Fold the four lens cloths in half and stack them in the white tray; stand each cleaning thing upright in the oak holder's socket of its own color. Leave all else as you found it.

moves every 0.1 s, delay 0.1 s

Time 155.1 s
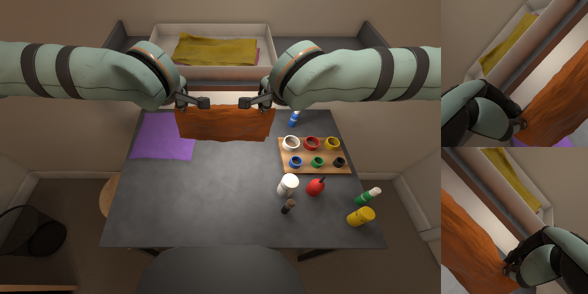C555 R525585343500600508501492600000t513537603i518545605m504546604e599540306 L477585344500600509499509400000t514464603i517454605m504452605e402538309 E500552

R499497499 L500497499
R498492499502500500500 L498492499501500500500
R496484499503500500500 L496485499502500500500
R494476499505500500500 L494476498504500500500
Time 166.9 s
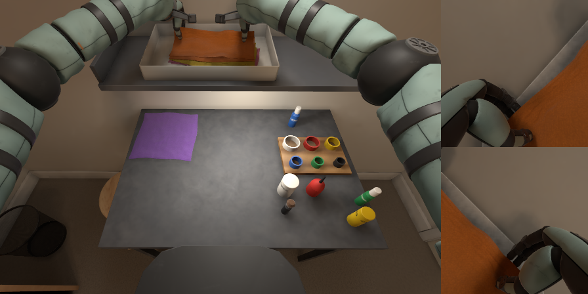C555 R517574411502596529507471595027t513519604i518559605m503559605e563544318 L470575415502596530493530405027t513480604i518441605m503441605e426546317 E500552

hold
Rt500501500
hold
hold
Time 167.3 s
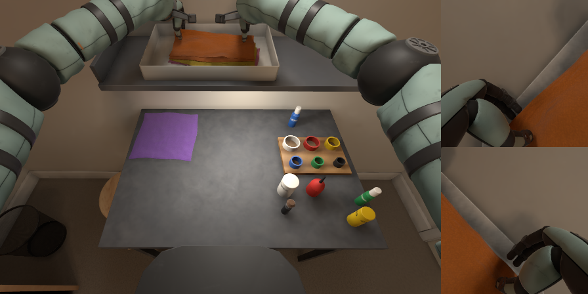C555 R517574411502596529507471595026t513520604i518559605m503559605e563544318 L470575415502596530493530405027t513480604i517441605m503441605e426546317 E500552

hold
R501494501501499500500 L501494501500500499500
R501489504 L501489503
R501482502 L500482502
R500475499 L500475499500501500500
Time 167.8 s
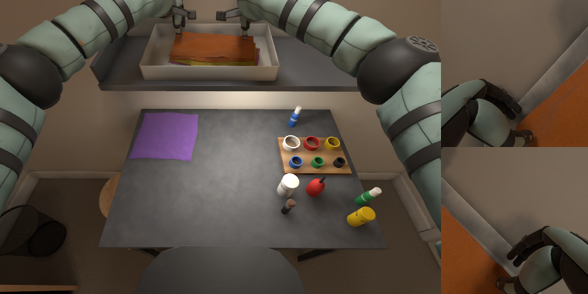C555 R517570413502596530506470595026t513520604i518559605m503559605e561542318 L470570416503596529494529405027t513480604i517441605m503441605e428544318 E500552

R501473495500500499500 L500473494
R501474490 L501474489500499500500
R500478484500499500500 L500478483499498500500
R500484480499498500500 L500483478499498500500e485490496
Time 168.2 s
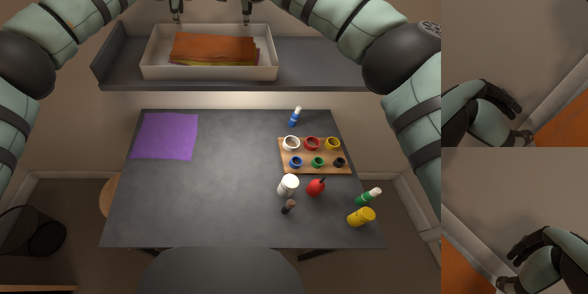C555 R518560409502595530506470595026t513520604i518559605m503559605e564537317 L470560412502596529494529404027t513480604i517441605m503441605e425539317 E500552

R501489478498498500500e515493498 L500488475499498500500
R501492477498498500500 L499492473498498500500
R501494475 L499494472
R502496475498499500500 L498496472498499500500
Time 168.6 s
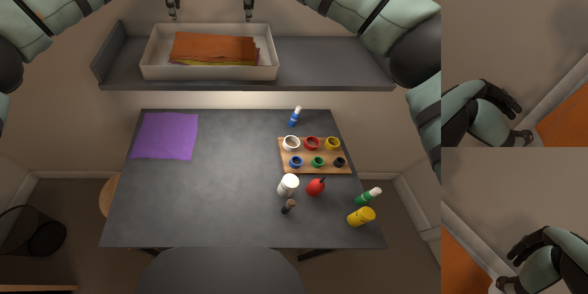C555 R518557400502596528503472596026t513520604i518559605m503559605e572535316 L469557401502596528497528404027t513480604i517441605m503441605e416536314 E500552

R503497475498498500500 L497497473498499500500
R503497475 L496498473498499500500
R503498478498499501500 L496498476498499500500
R502498481 L496498480
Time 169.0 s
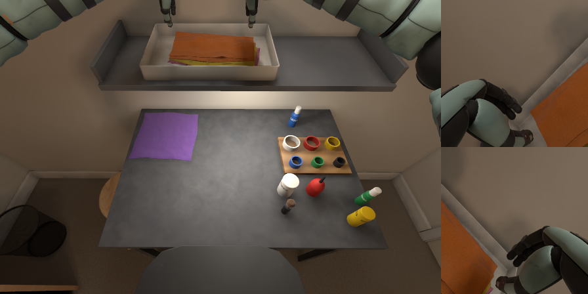C555 R519556390500597526501474597026t513520604i518559605m503559605e579535314 L467556390501597526498526403027t513480604i517441605m503441605e408535311 E500552

R501498486 L497499485
R501499490 L498499490
R501499494 L500499495
hold
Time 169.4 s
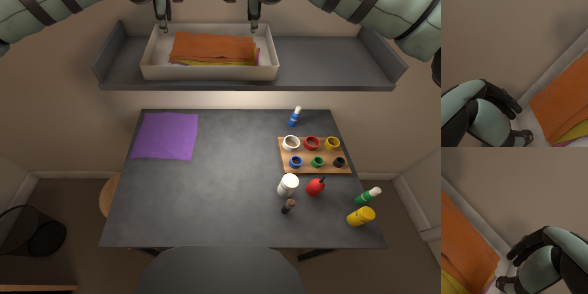C555 R519556385500597525501475597026t513520604i518559605m503559605e582534313 L467556386501597525498525403027t513480604i517441605m503441605e406534310 E500552

hold
L500498498
hold
R499498497t500496500i500503500m500503500 L499498497t500504500i500496500m500496500
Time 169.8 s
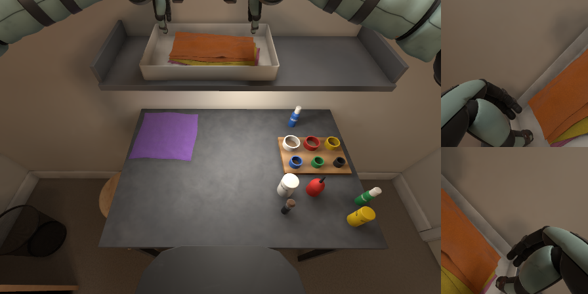C555 R519556385500597525501475597026t513520604i518559605m503559605e582534313 L466556386501597525498525403027t513480604i517441605m503441605e405534310 E500552

R497499491t500491500i500509500m500509500 L497498491t500509500i500491500m500491500
R493499483t500486500i500514500m500514500 L494499482499499500500t500514500i500486500m500486500
R487499472499500500500t500487500i500512500m500513500 L488499472t500513500i500488500m500488500
R481499464498500500500 L483499464499500501500
